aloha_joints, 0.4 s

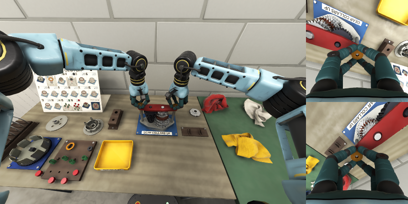R joints 99 36 -91 95 -83 93 -165, 493 -133 182, 0 0 -100, 73 69 0, 2, tips 19 -9 130, 19 9 131, -19 6 130, -19 -8 130. L joints 126 10 -129 82 -48 70 158, 507 47 182, 0 1 -100, -28 96 1, 0, tips 19 7 130, 19 -6 131, -19 -7 130, -19 8 131. Torso joints 719. Base. Head -2 45. Camera 138 -4 562, 71 -3 -71, -4 -100 0
[2.191, 0.173, -2.249, 1.425, -0.844, 1.220, 2.756, 0.00, 0.019, 0.007, 0.130, 0.019, -0.006, 0.131, -0.019, -0.007, 0.130, -0.019, 0.008, 0.131, 1.720, 0.636, -1.587, 1.650, -1.446, 1.630, -2.880, 0.02, 0.019, -0.009, 0.130, 0.019, 0.009, 0.131, -0.019, 0.006, 0.130, -0.019, -0.008, 0.130, 0.719, 0.000, 0.000, 0.000, -0.038, 0.778]

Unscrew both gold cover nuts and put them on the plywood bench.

[2.118, 0.224, -2.124, 1.403, -0.959, 1.311, 2.023, 0.15, 0.018, 0.017, 0.131, 0.019, -0.017, 0.131, -0.019, -0.017, 0.131, -0.019, 0.017, 0.131, 1.765, 0.630, -1.621, 1.640, -1.412, 1.619, -2.104, 0.15, 0.018, -0.015, 0.131, 0.019, 0.016, 0.132, -0.019, 0.016, 0.131, -0.019, -0.015, 0.131, 0.719, 0.000, 0.000, 0.000, -0.037, 0.778]
